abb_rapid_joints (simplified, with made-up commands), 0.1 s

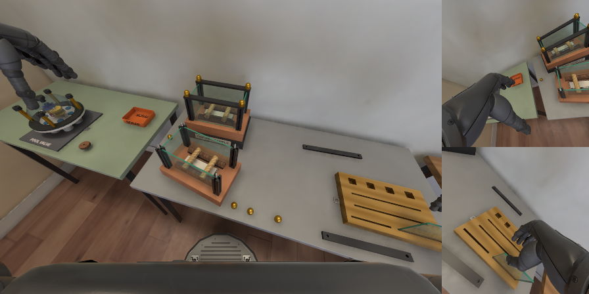R joints 94 129 -103 100 107 -48 -35, 178 -640 182, 0 1 -100, 100 -5 0, 34, tips 15 22 124, 21 72 125, 4 71 125, -13 72 121, -28 74 109. L joints 87 72 -38 115 85 -107 37, 369 357 474, 0 0 -100, -100 0 0, 96, tips 15 12 123, 21 -106 124, 4 -106 125, -13 -107 122, -28 -104 102. Torso joints 363. Base. Head 0 51. Camera 66 -1 649, 62 0 -78, 0 -100 0
T_ROB_R: MoveAbsJ [93.6,128.7,-102.7,99.7,106.8,-48.3,-34.6], v10, fine, tool0;
T_ROB_R: g_MoveTo 34.2;
T_ROB_R: Set_thumb [15.2,22.2,124.4];
T_ROB_R: Set_index [21.2,71.6,125.4];
T_ROB_R: Set_middle [3.8,71.2,125.1];
T_ROB_R: Set_ring [-13.0,72.2,121.4];
T_ROB_R: Set_little [-27.6,73.8,108.8];
T_ROB_L: MoveAbsJ [86.8,72.4,-37.7,115.3,85.3,-106.6,37.1], v10, fine, tool0;
T_ROB_L: g_MoveTo 96.0;
T_ROB_L: Set_thumb [15.0,12.0,123.1];
T_ROB_L: Set_index [21.1,-105.7,124.2];
T_ROB_L: Set_middle [4.0,-106.2,125.3];
T_ROB_L: Set_ring [-12.5,-106.9,121.5];
T_ROB_L: Set_little [-28.1,-104.4,102.2];
Set_torso [363.2];
Set_base [0.0,0.0,0.0];
Set_head [-0.1,51.5];

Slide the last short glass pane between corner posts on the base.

T_ROB_R: MoveAbsJ [96.3,128.0,-105.3,91.5,107.6,-47.6,-37.2], v400, fine, tool0;
T_ROB_R: Set_thumb [15.2,21.9,124.2];
T_ROB_R: Set_middle [3.8,70.6,125.0];
T_ROB_L: MoveAbsJ [86.9,72.9,-38.4,115.6,85.4,-105.9,37.1], v30, fine, tool0;
Set_torso [365.3];
Set_base [-0.1,-0.1,0.0];
Set_head [0.0,51.4];
